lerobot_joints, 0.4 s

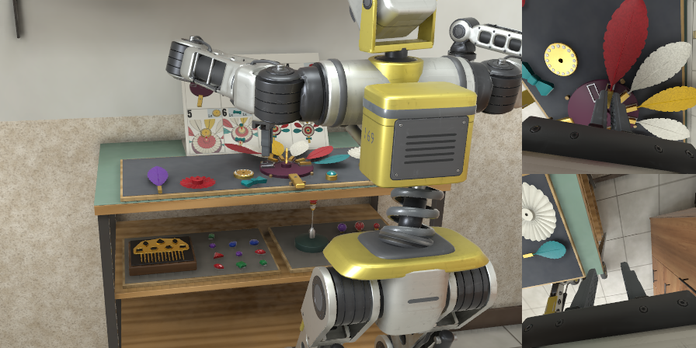R joints 103 71 -93 104 96 -98 34, 413 -355 163, 0 0 -100, 0 -100 0, 38. L joints 97 31 -107 89 -84 77 114, 488 139 58, 0 0 -100, 85 -52 0, 7. Torso joints 373. Base. Camera -1064 510 561, 92 -21 -34, -22 -98 1
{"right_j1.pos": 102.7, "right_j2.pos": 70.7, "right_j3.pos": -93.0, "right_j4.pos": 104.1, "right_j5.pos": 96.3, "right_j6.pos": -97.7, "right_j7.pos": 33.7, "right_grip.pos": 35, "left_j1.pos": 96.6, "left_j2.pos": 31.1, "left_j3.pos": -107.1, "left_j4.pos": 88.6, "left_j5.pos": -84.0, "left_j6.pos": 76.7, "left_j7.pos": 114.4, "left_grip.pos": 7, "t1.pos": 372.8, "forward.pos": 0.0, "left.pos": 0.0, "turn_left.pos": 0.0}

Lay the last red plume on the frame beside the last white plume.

{"right_j1.pos": 102.7, "right_j2.pos": 70.7, "right_j3.pos": -93.0, "right_j4.pos": 104.1, "right_j5.pos": 96.3, "right_j6.pos": -97.7, "right_j7.pos": 33.7, "right_grip.pos": 35, "left_j1.pos": 96.2, "left_j2.pos": 31.1, "left_j3.pos": -107.0, "left_j4.pos": 88.2, "left_j5.pos": -84.0, "left_j6.pos": 76.3, "left_j7.pos": 114.3, "left_grip.pos": 0, "t1.pos": 372.7, "forward.pos": -0.2, "left.pos": 0.0, "turn_left.pos": 0.0}
